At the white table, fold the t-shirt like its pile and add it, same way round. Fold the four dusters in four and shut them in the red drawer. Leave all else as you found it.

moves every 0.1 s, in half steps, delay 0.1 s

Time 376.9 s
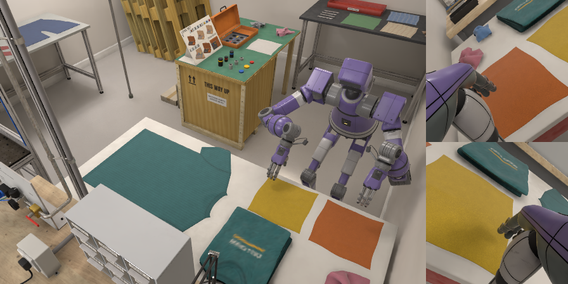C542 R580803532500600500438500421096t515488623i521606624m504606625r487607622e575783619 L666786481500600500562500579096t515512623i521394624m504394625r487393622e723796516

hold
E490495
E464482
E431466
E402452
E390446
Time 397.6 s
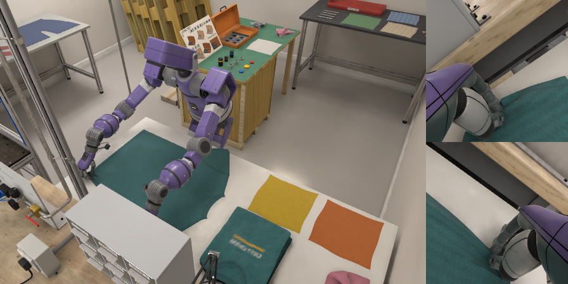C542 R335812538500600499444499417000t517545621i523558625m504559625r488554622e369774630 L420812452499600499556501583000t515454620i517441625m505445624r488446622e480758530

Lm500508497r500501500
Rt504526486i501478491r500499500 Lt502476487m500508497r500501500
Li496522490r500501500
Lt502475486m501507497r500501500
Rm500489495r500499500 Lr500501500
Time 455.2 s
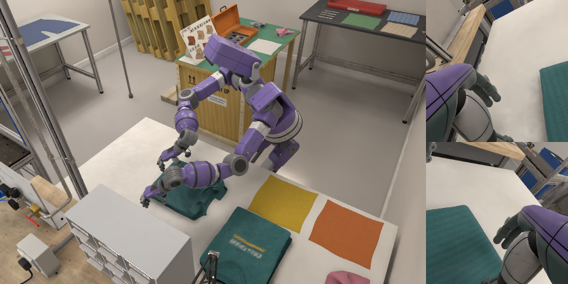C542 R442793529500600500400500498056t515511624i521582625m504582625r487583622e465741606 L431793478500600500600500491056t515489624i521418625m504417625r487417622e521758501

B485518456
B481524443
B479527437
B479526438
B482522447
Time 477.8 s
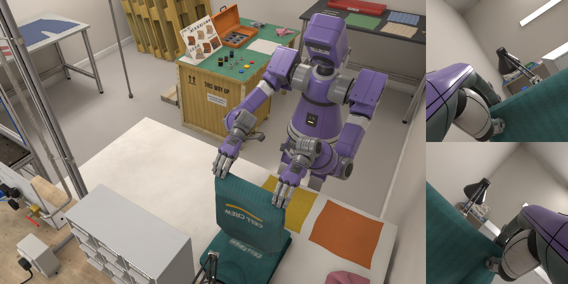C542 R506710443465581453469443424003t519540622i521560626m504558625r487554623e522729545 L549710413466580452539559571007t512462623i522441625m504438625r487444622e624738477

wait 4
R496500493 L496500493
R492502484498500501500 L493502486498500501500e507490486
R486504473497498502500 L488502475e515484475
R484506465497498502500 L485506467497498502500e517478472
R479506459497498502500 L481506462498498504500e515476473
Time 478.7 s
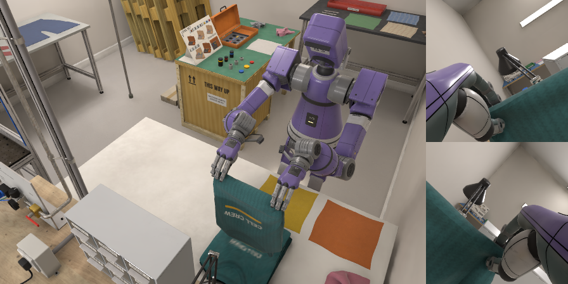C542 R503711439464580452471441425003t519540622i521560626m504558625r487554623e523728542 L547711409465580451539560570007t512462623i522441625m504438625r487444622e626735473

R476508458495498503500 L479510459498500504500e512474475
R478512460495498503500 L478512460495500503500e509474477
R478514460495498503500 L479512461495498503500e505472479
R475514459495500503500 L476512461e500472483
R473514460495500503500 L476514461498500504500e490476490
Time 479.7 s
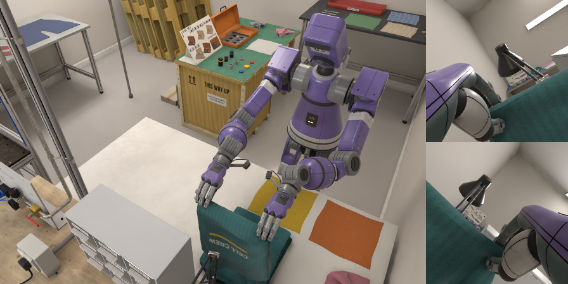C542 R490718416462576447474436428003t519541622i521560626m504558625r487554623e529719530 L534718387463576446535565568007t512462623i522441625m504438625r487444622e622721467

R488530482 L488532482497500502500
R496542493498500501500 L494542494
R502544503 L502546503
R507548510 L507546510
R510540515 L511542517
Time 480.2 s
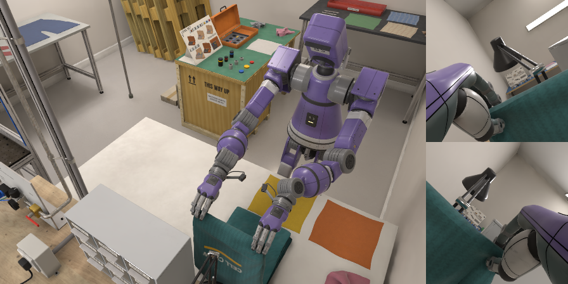C542 R487728412461574446475435428003t519541622i521560626m504558625r487554623e532719527 L531728383462574445534566566007t512462623i522441625m504438625r487444622e618721469

R514538524 L517538525
R519534531 L520536530
R522534536 L522534533
R524534535 L524534535
R522536533 L522536533e535540515
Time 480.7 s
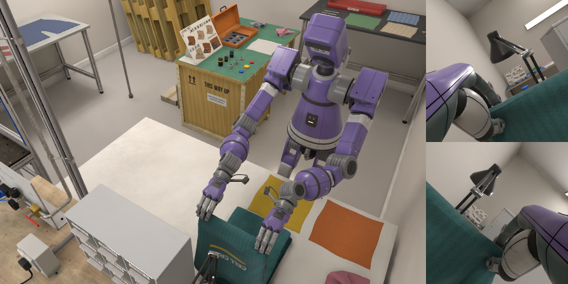C542 R491738419461574446475435429003t519541622i521560626m504558625r487554623e533731534 L535738389462574445534567566007t512462623i522441625m504438625r487444622e625733472

R520536533 L520536533e532534515
R519536528 L519536528
R519536528 L517536529
R520538530 L520536530
R519534531 L520534530
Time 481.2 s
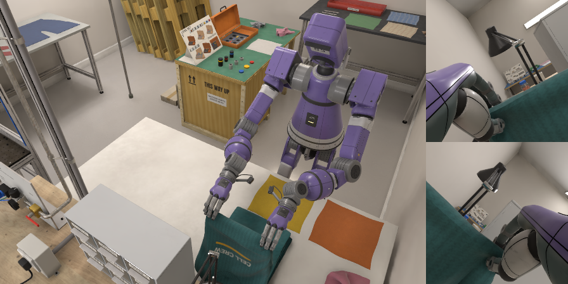C542 R497748427461574446475435429003t519541622i521560626m504558625r487554623e535742544 L541748398462574445534567566007t512462623i522441625m504438625r487444622e633743477

R517534529 L520534530e529524514
R520538530 L520536530e531522513
R520538530 L520536530
R519534528 L519536528
R519534528e511522531 L517536529
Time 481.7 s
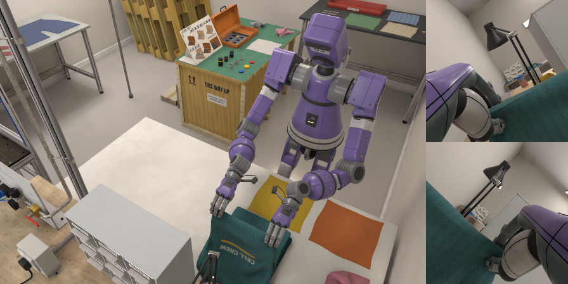C542 R503758436461574446475435429003t519541622i521560626m504558625r487554623e539750552 L547758406462574445534567566007t512462623i522441625m504438625r487444622e640750482

R520536530 L519536531
R520538530 L520536530
R519534531 L519534528
R520536530 L520536530
R520536530 L520536530
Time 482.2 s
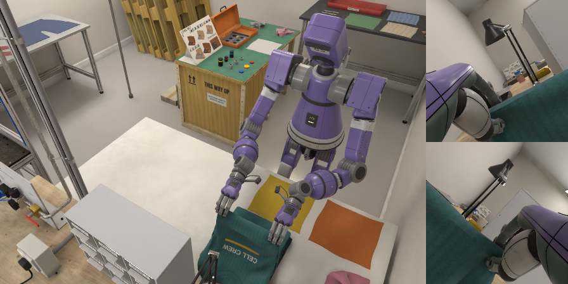C542 R508768444461574446475435429003t519541622i521560626m504558625r487554623e545758563 L552768415462574445534567566007t512462623i522441625m504438625r487444622e648757491

R518534526 L518534526
R517530525 L517532525
R513524520 L513524520
R509516513 L509514513
R504508507 L503508508
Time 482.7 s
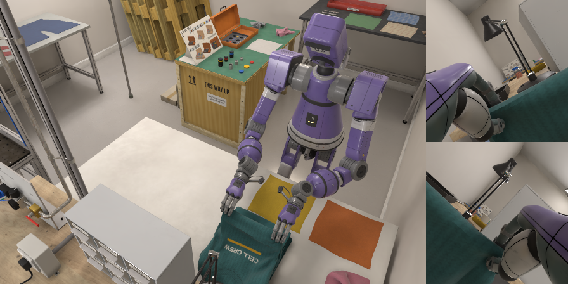C542 R513775451461574446475435429003t519541622i521560626m504558625r487554623e550761568 L557776421462574445534567566007t512462623i522441625m504438625r487444622e651761497

R501504502
hold
hold
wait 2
R502504503 L502504503
R506510508 L506510508
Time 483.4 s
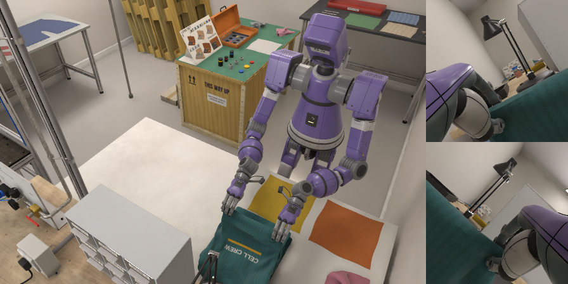C542 R513777451461574446475435429003t519541622i521560626m504558625r487554623e551761569 L557777422462574445534567566007t512462623i522441625m504438625r487444622e652761498

R510518515 L510518515e514506510
R512524521 L515524519
R514528524 L516528520
R516526523 L516528523
R516528523 L515528526
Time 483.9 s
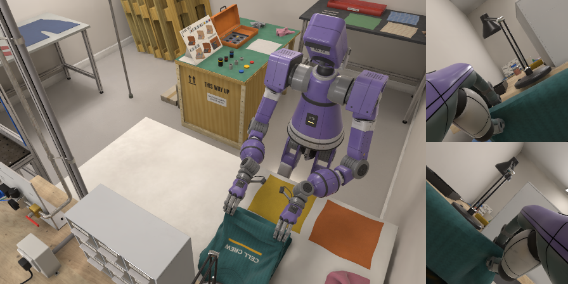C542 R516782456461574446475435429003t519541622i521560626m504558625r487554623e555764573 L560782426462574445534567566007t512462623i522441625m504438625r487444622e655763502

R517530525 L515528526
R518530526 L517528525
R517528525 L517528525
R517530525 L518530526
R515528526 L517528525
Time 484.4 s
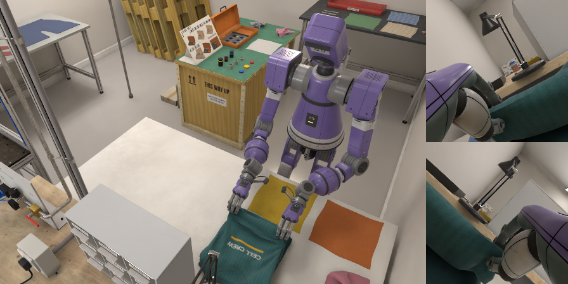C542 R521790463461574446475435429003t519541622i521560626m504558625r487554622e565767579 L565790433462574445534567566007t512462623i522441625m504438625r487444622e659766511

R517526525 L516526523e515502519
R516524523 L515526522e520500508
R511518517 L511520517e515500504
R508514512 L509514513
R503506505 L504504507
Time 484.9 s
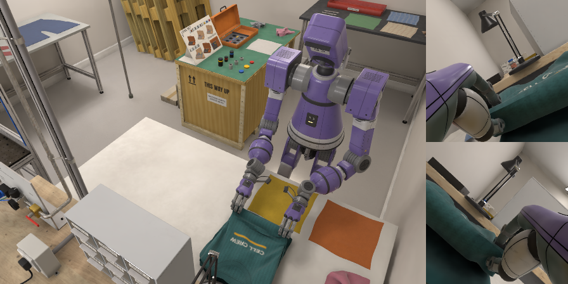C542 R525796468461574446475435429003t519541622i521560626m504558625r487554622e571768583 L569797439462574445534567566008t512462623i522441625m504438625r487444622e663766514

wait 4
L500500500
hold
R499502503 L501500502
R502502506 L502502503
R506504508 L504504507
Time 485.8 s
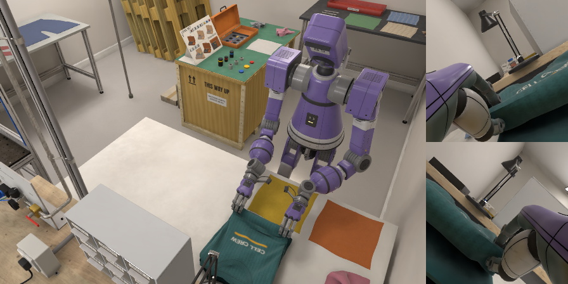C542 R525797469461574446475435429003t519541622i521560626m504558625r487554622e572768583 L569797440462574445534567566008t512462623i522441625m504438625r487444622e663766514

R507506510 L507506510
R506508513 L508508512
R506508513 L507508514
R506508513 L507508514
R506508513 L506508513
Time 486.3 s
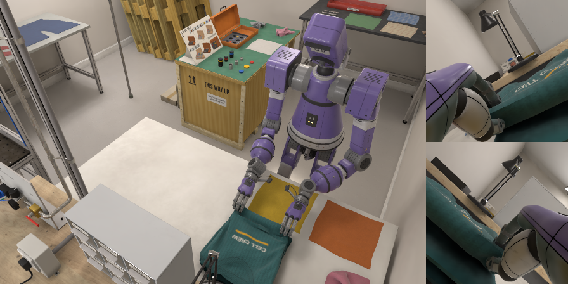C542 R527799472461574446475435429003t519541622i521560626m504558625r487554622e574768585 L571799442462574445534567566008t512462623i522441625m504438625r487444622e665766517

R506506513 L507508510
R506504508r500498499 L506506508
Ri499486495 L503502505t505483494
R501502502
Lr500502499
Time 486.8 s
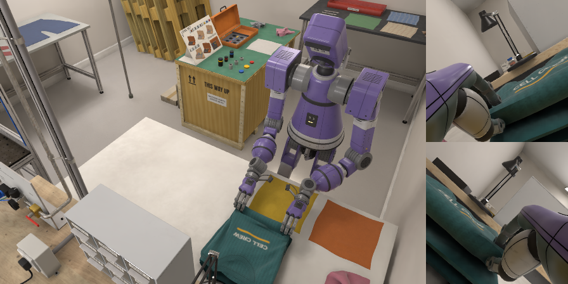C542 R528800474461574446475435429003t519541622i521560626m504558625r487553622e577768587 L572800445462574445534567566008t512462623i522441625m504438625r487444622e666767519

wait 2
Rt498513496i499487496 Li499512496
R501498502t498510496i499489496m500496498 L501500502
Rt498508497i500490496r501500500 Lt505485495i499510497m500507498r500501500
R502498503t497503499i500493498m500498499r501502500 L502498503t504493498i499505498m500504499r500498500
Rt496493501i500501499m500504500r500508500 Lt503504501i499498500m500499500r500494500
R502498503t496494501m500503500r500506500 L501498502m500501500r500496500
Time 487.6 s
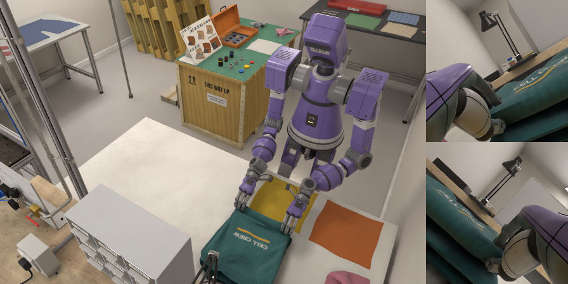C542 R528800475461574446475435429007t518537624i521560626m504559625r488556622e577768588 L572800445462574445534567566011t513465624i522440625m504438626r487442622e666767519

Rt497490501i500505499m500507500r500509500 L501498502t503509500i499493500m500496499r500491500
R501498502t498493501i500504500m500503500r500504500 L501498502t502504500i499496500m500499499r500497500
Rt499493500i500506500m500505500r500506500 L501498502t501507500i500493500m500495499r500494500
R501498502t500498500i500502500m500502500r500503500 L501498502t500504500i500498500m500498500r500498500
R501498502t501494500i500504500m500505500r500506500 L502498503t500506500i500495500m500494500r500493500
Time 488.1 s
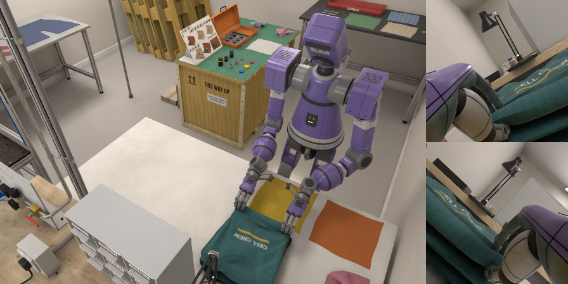C542 R529800475461574446475435429023t514528624i521566625m504565625r487565622e577768588 L572799445462574445534567566025t516473624i521433625m504434625r487434622e667767519

R501498502t501497500i500502500m500503500r500503500 Lt500503500i500499500m500498500r500498500
R506498508t500495500i500505500m500505500r500505500 L506498508t500506500i500496500m500496500r500495500
R511498517t500499500i500501500m500501500r500501500 L511498517t499504500i500499500m500499500r500499500
R519494528t500497500i500503500m500503500r500503500 L519494528t499506500i500497500m500497500r500497500
R523490538t500499500i500501500m500501500r500501500 L525490536t500501500
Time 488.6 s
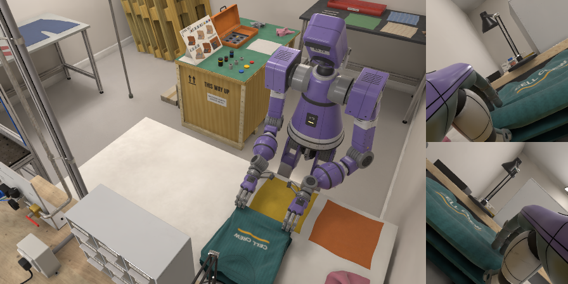C542 R530799478461574446475435429032t515523624i521570625m504570625r487571622e578767590 L574799448462574445534567566035t515479624i521429625m504429625r487429622e669766521

R524484542502500496500t500498500i500502500m500503500r500503500 L526484538503500498500r500498500
R522480540503502491500 L527480537507500493500
R514474539508506483500e463488549 L529474529511498488500
R503468537511506478500i500501500e441486545 L532468519514498485500
R494460533513506477500e431486534 L530462509518498483500
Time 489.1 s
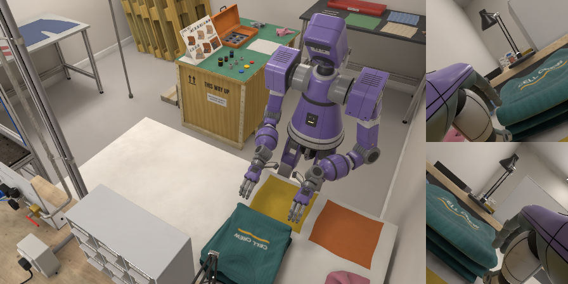C542 R536793489466580450467440427037t515521624i521572625m504573625r487574622e577765603 L582793457467580449537560570038t515480624i521427625m504427625r487427622e677765526

R487460528516506477500 L527462501519500482500
R479456519518508480500 L525456490519502482500
R476456514520508484500 L520454484520506484500
R473458514522508485500 L519458482524508486500
R470456516523508487500 L519456482523510487500e510478426
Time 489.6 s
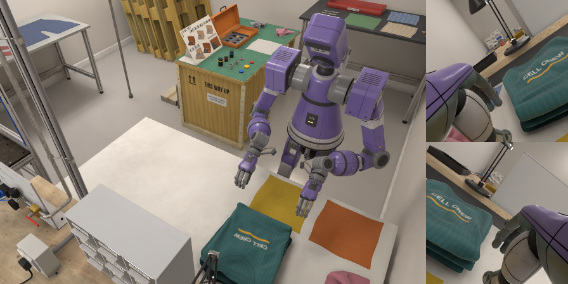C542 R531781496481592467451462421037t515521624i521573625m504573625r487574622e557762605 L590781456481593468548538579038t515480624i521427625m504427625r487427622e683761511

R473464514519506489500 L516464484517508489500e506480438
R478472510514506493500 L512472489513506491500e501484456
R487482506508504494500 L508482494509502496500
R495492503 L503492498
hold
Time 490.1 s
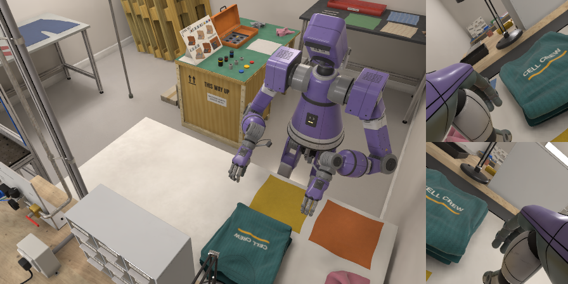C542 R527775499486597478446474420037t515521624i521573625m504573625r487574622e550761600 L593775454485597479554526580038t515480624i521427625m504427625r487427622e684758502

hold
R498500497 L498500497
R494500485 L495498486500502500500
R491498470i500501500r500499499 L491498472502504499500m500499500
R485498450503500501500i500499500m500499500 L486496454502506499500t500495500i500503500m500501500
R477498434t500501500r500499500 L478494440502506499500t500498500i500501500r500501500
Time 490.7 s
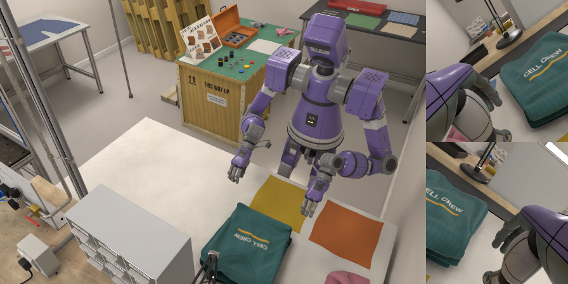C542 R525775495486597478446474420038t515521624i521574625m504573625r487573621e549762593 L592775450485597480555525579038t515480624i521427625m504427625r487427622e682756497

R473496421502500499500t501504500 L475494428502508499500t500497500i500502500m500501500
R471496418t500501500i500499500m500499500r500499500 L473494424502508499500t500501500i500499500m500501500
R471496414502500499500t500503500i500499500m500499500 L472490420500508500500
R471496414t500499500m500499500r500499500 L473492421500508500500t500501500i501500500r500501500
R471494414 L473492421502508499500t500497500i500503500
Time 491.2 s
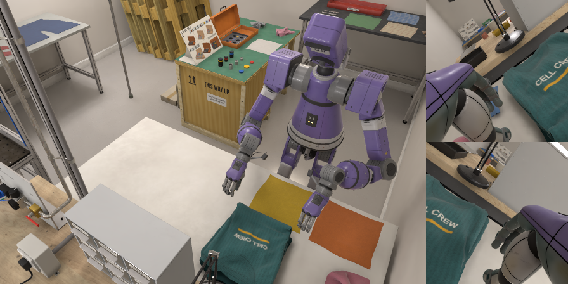C542 R518774476487597481446477419034t515523624i521572625m504572625r487572621e545760575 L586773433485597482561524576034t515478624i521428625m504428625r487427622e675753487

R472496415502500499500t500499500i500499500m500499500r500499500 L472492423502508499500t500499500i500501500m500501500
R472496415e482462423 L473492421500510500500t500497500i500502500
R473496417t500501500i500499500m500499500r500499500e470452431 L474494423500510500500t500501500i500499500r500501500
R473496421499500498500t500504500i500499500e469448436 L475492428500508500500t500498500i500502500
R475498428t500501500e471446440 L477494434502506499500t500501500i500499500
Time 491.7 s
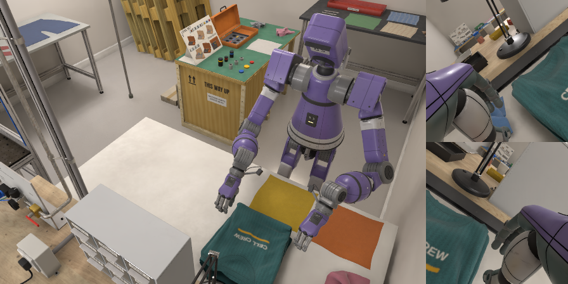C542 R510773450488598483446479419033t515523624i521571625m504571625r487571622e539748549 L577771410485598485568522570031t515476624i521430625m504429625r487429622e662743472

R480498446500500500500 L482496449500504500500
R486498461 L490496463500504500500i500499500
R494498480t500499500 L494498485
L498498494
L500500500
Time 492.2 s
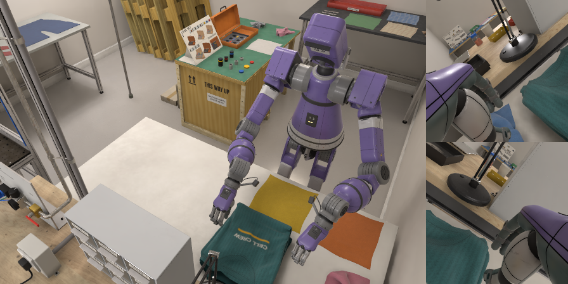C542 R506773439488598483445479419031t515524624i521570625m504570625r487571622e537741541 L574770400485598486570520568032t515476624i521430625m504429625r487429622e656739468

hold
hold
hold
R498502501
hold
hold
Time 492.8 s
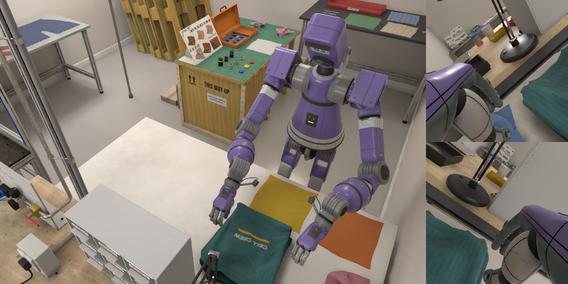C542 R506773439488598483445479419032t515524624i521570625m504570625r487571622e537741541 L574770400485598486570521568032t515476624i521430625m504429625r487429622e656739468

hold
R500498500 L500498500
R500496500
Re492510498 Le504508492
Re489520498 L500498500e507514488
R500502500e486528497 L500500500500500500500e505522487
R498488497e487526495 L498488497e504520485
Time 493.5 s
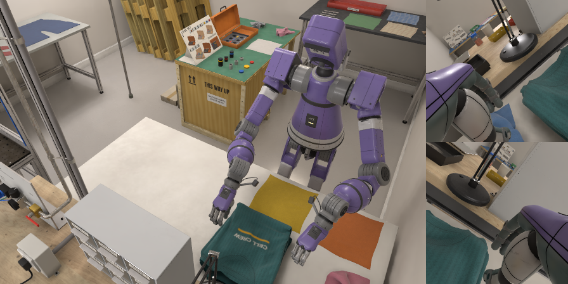C542 R506774440488598483445480419032t515524624i521570625m504570625r487571622e536744541 L574771400485598486570520568032t515476624i521430625m504429625r487429622e657741467

Re486530493 L500496500e504526485
Re484536491 Le503530483
Re483538490 Le504532481
R500496500e485540488 Le501534480
Re483542485 Le500536478
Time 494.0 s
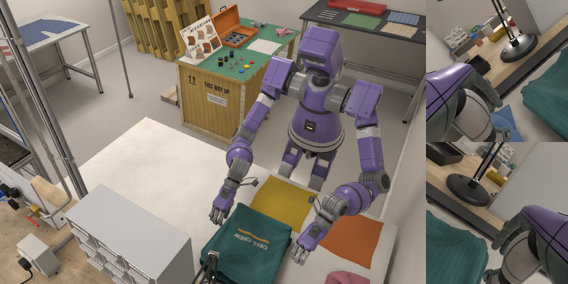C542 R506773439488598483445479419032t515524624i521570625m504570625r487571622e532752539 L574770400485598486570521568032t515476624i521430625m504429625r487429622e658748463

Re483542482 Le499536477
Re485542481 Le496538476
Re485538481 Le494536477
R500500500e487536480 L500498500e493534478
Re487536480 Le494534480
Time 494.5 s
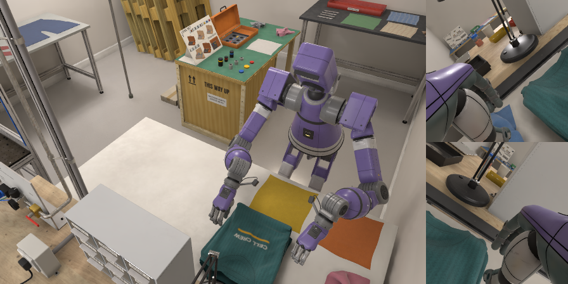C542 R506772439488598482445479419032t515524624i521570625m504570625r487571622e528764535 L574770400485598486570521568032t515476624i521430625m504429625r487429622e658758457

Re488532479 L500500500e491532480
Re488532479 Le491530480
Re490528478 L500500500e489528481
Re491528480 Le490528482
R500500500e491526480 Le489526483
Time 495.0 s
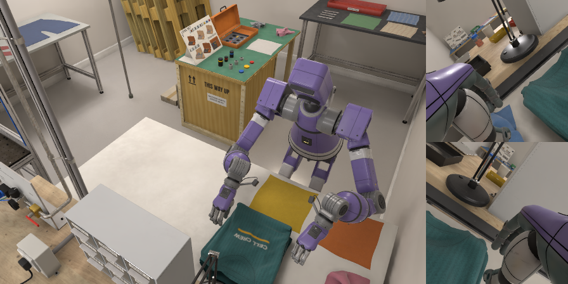C542 R506772439488598483445479419032t515524624i521570625m504570625r487571622e524774529 L574770400485598486570521568032t515476624i521430625m504429625r487429622e655768451

R500502500e491524480 Le489524483
Re492522481 Le489522483
Re492520481 L499502498e489522483
Re492518481 Le490520485
Re494516485 Le491516487
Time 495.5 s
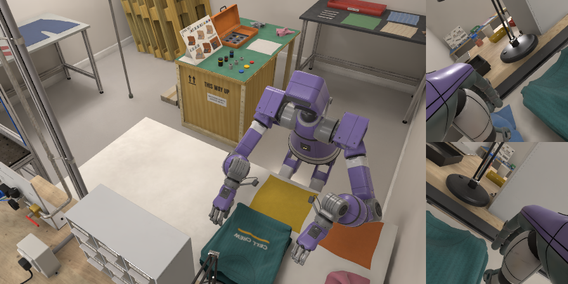C542 R506773439488598483445479419032t515524624i521570625m504570625r487571622e522780524 L574770400485598486570521568032t515476624i521430625m504429625r487429622e652774447

Re495512489 Le492514491
R500502500e496510491 Le493510493
Re497508492 L500502500
hold
R500502500
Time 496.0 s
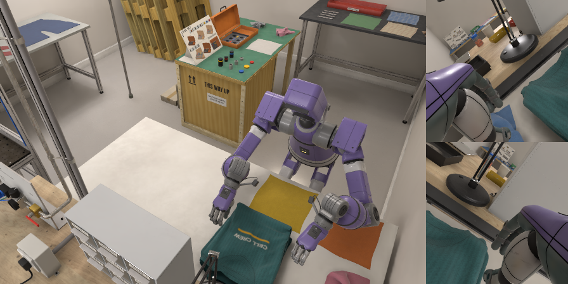C542 R506773439488598483445479419032t515524624i521570625m504570625r487571622e521782522 L574770400485598486570521568032t515476624i521430625m504429625r487429622e650777445

Re499502498 Le499504498
hold
hold
hold
hold
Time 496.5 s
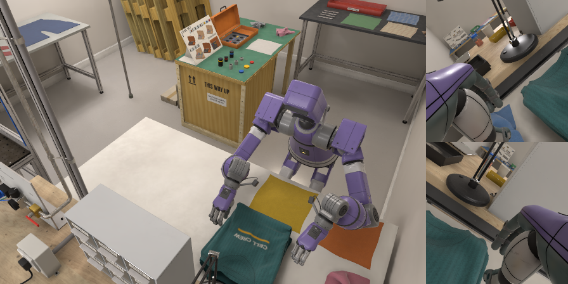C542 R506773439488598483445479419032t515524624i521570625m504570625r487571622e521783521 L574770399485598486570521568032t515476624i521430625m504429625r487429622e650777444

hold
B507500501
B516500502
B521500502
B515500502
hold
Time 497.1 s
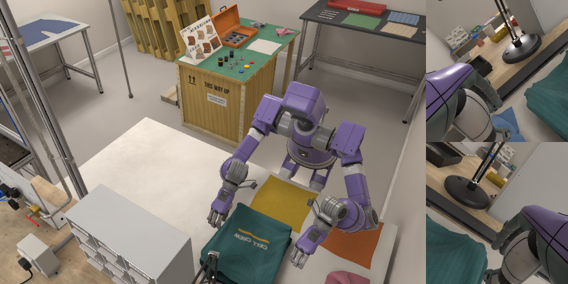C542 R502773433488598483446479419032t515524624i521570625m504570625r487571622e517783515 L571770394485598486570521568032t515476624i521430625m504429625r487429622e647777439

hold
hold
hold
hold
hold
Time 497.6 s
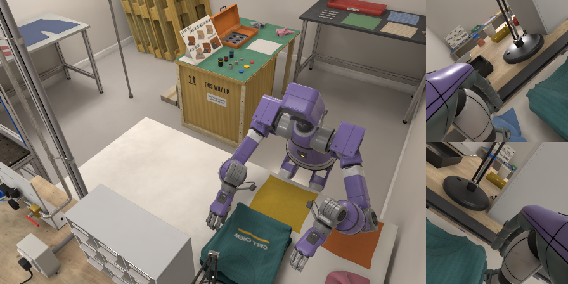C542 R503773433488598483446479419032t515524624i521570625m504570625r487571622e517783515 L571770394485598486570521569032t515476624i521430625m504429625r487429622e647777439

L501500502
hold
hold
R498504494502500499500 L494506492
R497508485503500498500e492488498 L489512481502500499500t500497500i500502500
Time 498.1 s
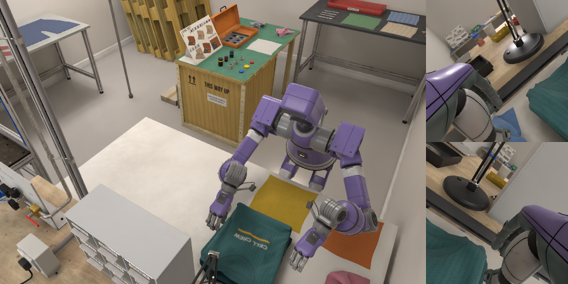C542 R503773433488598483446479419032t515524624i521570625m504570625r487571622e517783515 L571770394485598486570521569032t515476624i521430625m504429625r487429622e647777439

R496516476505500497500e484480498 L484522470502498496500t500493499i500504499m500501500
R494524473507500496500e483476497 L478528460504498495500t500499500i500501500m500500501r500501500
R493528471507500496500e487476494 L473534456504498495500t500502500i500499500m500501500
R491530472508500494500e491478494 L472536454504498495500
R492534474508500494500e499484491 L474540455504498495500m500501500
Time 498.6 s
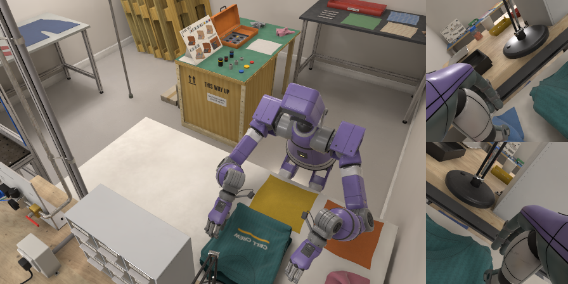C542 R501778427491599488445485418032t515524624i521570625m504570625r487571622e514778514 L566776385488599488570517570028t515474624i521432625m504430625r487430622e641776438

R494536477507500493500 L474540455503498498500
R495538482507500493500 L473542456503498498500
R494542487507500496500 L471544457504498495500
R494550492505500497500 L472544458
R496558493505500497500 L472546458502500496500
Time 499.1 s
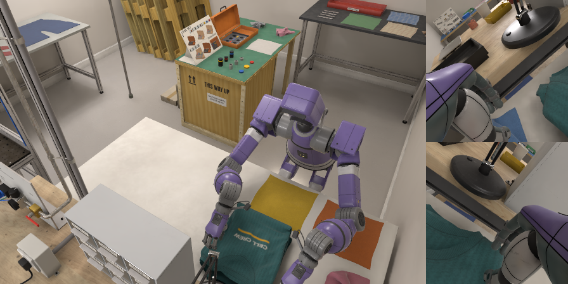C542 R500789422497600496445495417032t515524624i521570625m504570625r487571622e516776512 L558789372493600493569509572030t515476624i521431625m504431625r487430622e629772438

R498556494505500497500 L473550460
R497544495505500497500 L476552463503500498500
R497506499 L483558471
R499470503 L486562478
R498448508497500502500 L491548487497498499500
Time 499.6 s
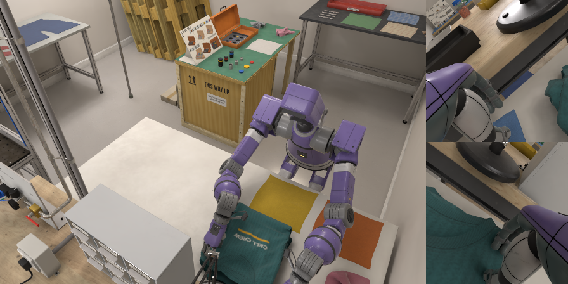C542 R499799421500600500445500417032t515524624i521570625m504570625r487571622e517778511 L553801364496600497570506572030t515476624i521431625m504431625r487430622e619766438

R497442517493500504500 L496524493
R493446526490500507500
R490450536488500508500
R485456546490500507500 L500502500
R481458554490500507500
